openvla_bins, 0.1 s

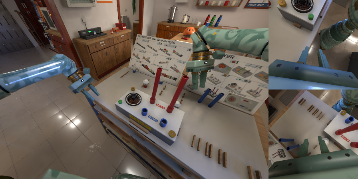R 311 -17 432, 12 96 26, -95 19 -24, 34. L -225 38 509, 50 75 43, -38 64 -67, 32. Base. Camera 493, 0 -72 -70

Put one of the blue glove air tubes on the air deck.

136 127 131 137 112 118 78 128 128 128 128 128 128 73 128 128 128
